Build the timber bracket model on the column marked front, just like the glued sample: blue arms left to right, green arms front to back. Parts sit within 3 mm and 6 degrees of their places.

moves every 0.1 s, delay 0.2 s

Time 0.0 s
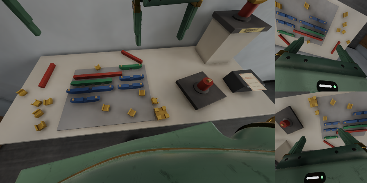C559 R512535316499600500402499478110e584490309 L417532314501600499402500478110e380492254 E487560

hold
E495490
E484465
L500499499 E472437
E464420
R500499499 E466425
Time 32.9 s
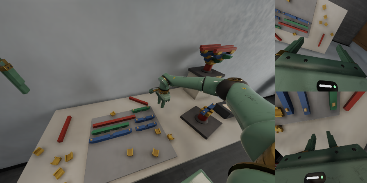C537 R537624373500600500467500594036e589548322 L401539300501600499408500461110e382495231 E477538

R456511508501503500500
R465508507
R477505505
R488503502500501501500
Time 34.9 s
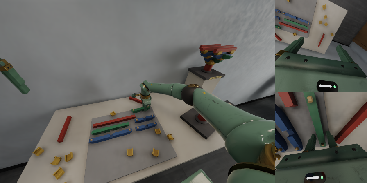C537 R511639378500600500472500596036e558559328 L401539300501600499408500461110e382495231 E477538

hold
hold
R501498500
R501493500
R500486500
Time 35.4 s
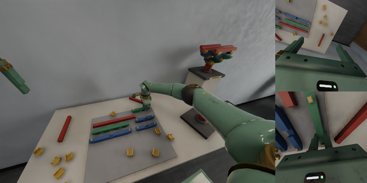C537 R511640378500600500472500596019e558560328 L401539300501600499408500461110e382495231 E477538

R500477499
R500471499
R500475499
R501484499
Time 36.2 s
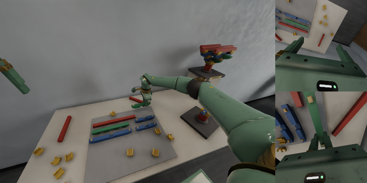C537 R511626378500600500473500596019e563552330 L401539300501600499408500461110e382495231 E477538

R508496497500503500500
R518492494500506500500
R532486491500510500500
R542481487500514500500
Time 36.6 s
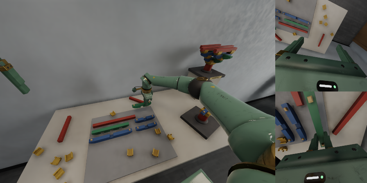C537 R513625377500600500475500597019e564552329 L401539300501600499408501461110e382495231 E477538

R547479485500517500500
R548479485499518500500
R548479485499517500500
R548479486500517500500
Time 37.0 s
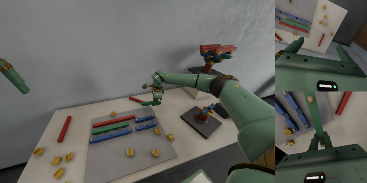C537 R531617372500600501497499600019e583547325 L401539300501600499408501461110e382495231 E477538

R549479485500518500500
R548480485499517500500
R545481487499516500500
R543482488499516500500
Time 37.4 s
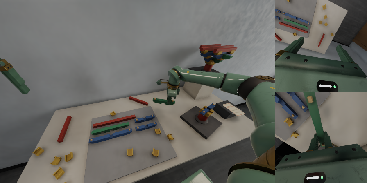C537 R553608366500600501523499597019e601542315 L401539300501600499408501461110e382495231 E477538

R544481487500516499500
R547481486500517499500
R549482485499517500500
R549484485499517500500
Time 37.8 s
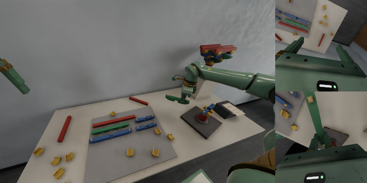C537 R572600361501600501546498589019e614539303 L401539300501600499408501461110e382495231 E477538

R544489487500515500500
R539495489500513500500
R540503489500514499500
R543510488500515499500
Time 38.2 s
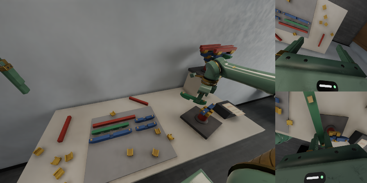C537 R593594355500600501566499575019e623537290 L401539300501600499408501461110e382495231 E477538

R544515487500515500500e510502478
R541517487500514500500e508504481
R530513491500510500500
R517508495500506499500
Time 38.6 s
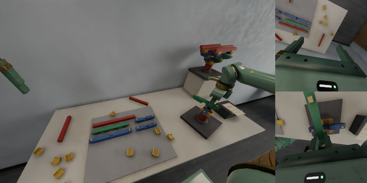C537 R612599350501600500581499559019e627537280 L401539300501600499408501461110e382495231 E477538

R508504497
R502501499
hold
hold
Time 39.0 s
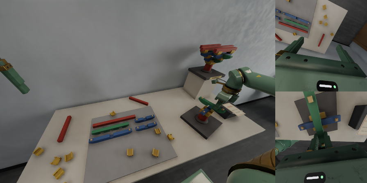C537 R619602348502600500585498552019e629538276 L401539300501600499408500461110e382495231 E477538

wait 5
R500501499500500501500
R500503498
R501503498
R500503499
R500504499
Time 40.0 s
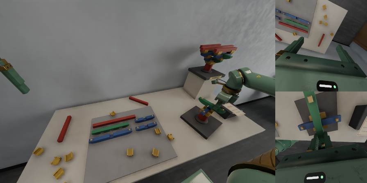C537 R618603348501600500585499552019e629538276 L401539300501600499408500461110e382495231 E477538

R500505500
R500505500
R500505499
R500504499
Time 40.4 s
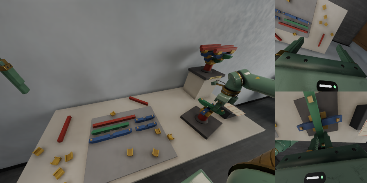C537 R619605348501600500585499552019e629538276 L401539300501600499408500461110e382495231 E477538

R500503500
hold
hold
hold
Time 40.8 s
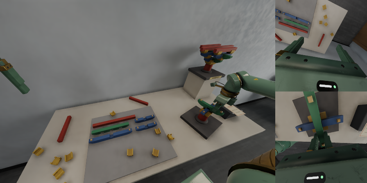C537 R619607348501600500585499552019e629538276 L401539300501600499408500461110e382495231 E477538

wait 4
R500500499
R499500499
R499500499
R500501499
R500502499500501501500
R500504500
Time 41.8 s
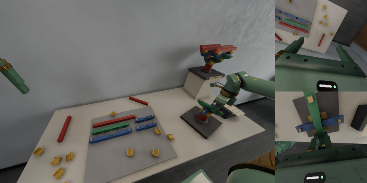C537 R618608348501600500585499552019e629538276 L401539300501600499408500461110e382495231 E477538

R500505500500500500500
R500505500
R500505500
R500506499
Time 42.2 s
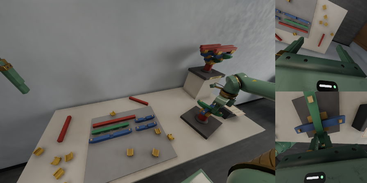C537 R618610348500600500586500552019e628538277 L401539300501600499408500461110e382495231 E477538

R500505499
R500504500
hold
hold
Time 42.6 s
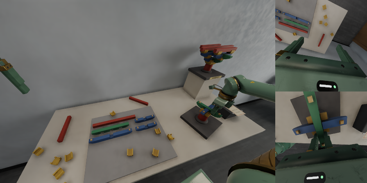C537 R618612348500600500585500552019e628538277 L401539300501600499408500461110e382495231 E477538

hold
R500499499500500500514
R500499499500500500513
hold
hold
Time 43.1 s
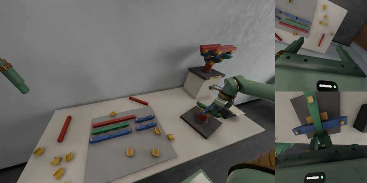C537 R618613347500600500585500552033e628538277 L401539300501600499408500461110e382495231 E477538

R500496500
R500490500
R500485499500499500500
R500483499501497501500
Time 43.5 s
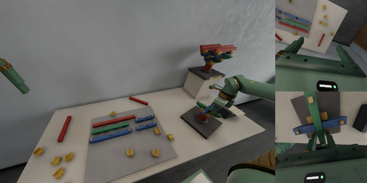C537 R618611348500600500585500552032e628538277 L401539300501600499408500461110e382495231 E477538

R496483499502495501500
R490485497502492502500
R483488494503489503516
R477492492504488503500
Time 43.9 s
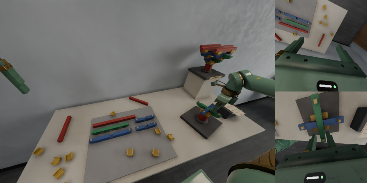C537 R617604347499600502582499557032e629538275 L401539300501600499408500461110e382495231 E477538

R474494491504487503500e503504489
R473496491503487504500
R473497491503487505500
R473497491503487505500
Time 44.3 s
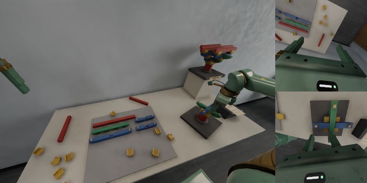C537 R607601344494600507570499571048e630538270 L401539300501600499408500461110e382495231 E477538

R474497491502488504500
R475498491502489504500
R477499492502489504500
R481501493502491504500
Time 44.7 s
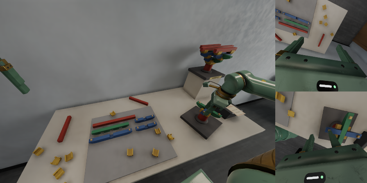C537 R595600340486599509555500583048e631538268 L401539300501600499408500461110e382495231 E477538

R481504492501491504500
R478507492501489504500e501505499
R476510491502487505500
R476513491502487506500
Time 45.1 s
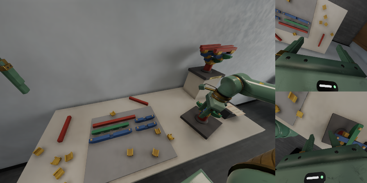C537 R586601337480597509542500591048e631538267 L401539300501600499408500461110e382495231 E477538

R477514491501487505500
R478515491501487505500
R478516491501487506500
R479516491501487506500
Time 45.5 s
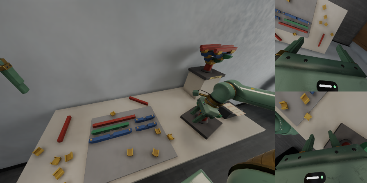C537 R575607333471596506523501597048e631539269 L402538300501600499408500461110e382495231 E477538

R479515491500488505500
R479515491500488505500
R480516492500488505500
R482516492500488505500
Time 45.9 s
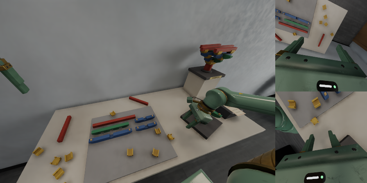C537 R566614329463593500503501600048e629540273 L402538300501600499408500461110e382495231 E477538

R482515492500488505500
R481515491499488505500
R481516491499488505500
R482515492499488504500
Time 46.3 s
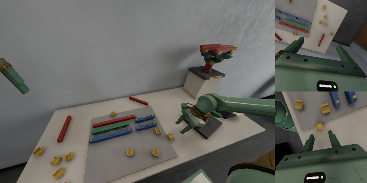C537 R557622325457590492484501599048e627540281 L402538300501600499408500461110e382495231 E477538

R485512493499491503500
R489510494499494503500
R493506496
R497502498
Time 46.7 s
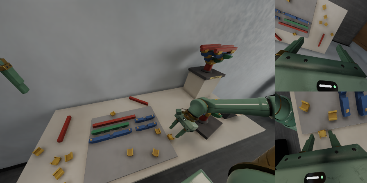C537 R550628322454587483469502595048e623541290 L402538300501600499408500461110e382495231 E477538

hold
hold
hold
hold
R500507501501499500500
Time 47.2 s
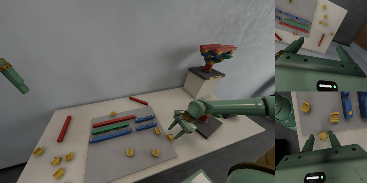C537 R549629321453586482468502595048e622542292 L402538300501600499408500461110e382495231 E477538

R501516502
R501524501
R501527500501500500500
R501521500
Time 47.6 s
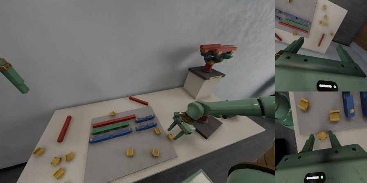C537 R549634322453587483467501594048e621543293 L402538300501600499408500461110e382495231 E477538

R501513500
hold
R500501500
hold
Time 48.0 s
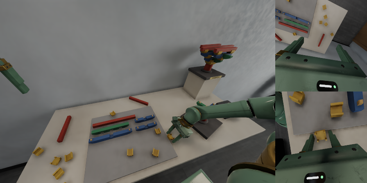C537 R549643322453587483467500594048e618545298 L402538300501600499408500461110e382495231 E477538

hold
R500500499500500500460
R500500499500500500460
R500499500500500500460
R500499500500500500490
